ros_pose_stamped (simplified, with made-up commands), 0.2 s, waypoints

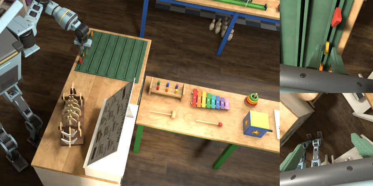R 433 -345 374, 0 0 -100, 0 -100 0, 110. L 111 608 48, -1 0 -100, -87 -50 1, 22. Base. Camera 1212 -321 1567, -31 50 -81, 77 64 9
right_pose: {position: {x: 0.4334, y: -0.3447, z: 0.3741}, orientation: {x: -1.000, y: 0.001, z: 0.000, w: 0.000}}
right_gripper: {position: 0.1100}
left_pose: {position: {x: 0.1114, y: 0.6079, z: 0.0483}, orientation: {x: 0.866, y: -0.500, z: -0.003, w: 0.002}}
left_gripper: {position: 0.0217}
base: {forward: 0.0000, left: 0.0000, turn_left: 0.000}

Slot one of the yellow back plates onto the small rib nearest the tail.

right_pose: {position: {x: 0.4335, y: -0.3449, z: 0.3736}, orientation: {x: -1.000, y: 0.001, z: 0.000, w: 0.000}}
left_pose: {position: {x: 0.1107, y: 0.6080, z: 0.0470}, orientation: {x: 0.866, y: -0.500, z: -0.003, w: 0.002}}
base: {forward: -0.0001, left: 0.0001, turn_left: 0.000}
